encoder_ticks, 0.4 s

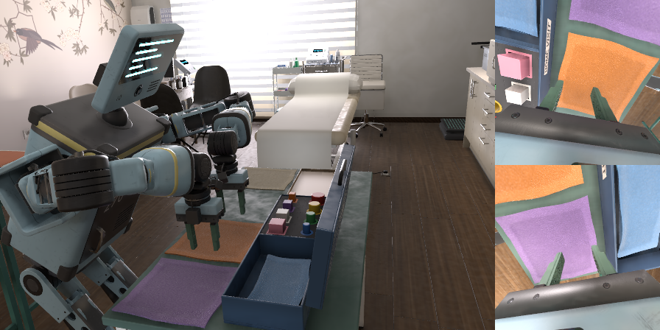R joints 141 36 -109 122 -81 76 -7, 425 -137 126, 5 -1 -100, 100 -1 5, 52. L joints 134 28 -100 117 -84 81 -3, 426 79 124, 6 0 -100, -100 1 -6, 53. Torso joints 374. Base. Camera 840 -1014 654, -29 90 -32, 95 29 -7
3656,2462,806,3434,1127,2916,1963,52,3567,2364,908,3380,1093,2972,2017,53,374,0,0,2048

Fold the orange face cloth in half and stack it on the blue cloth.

3649,2340,828,3435,1156,2891,2081,59,3577,2499,893,3501,1103,2978,2001,59,375,0,0,2048
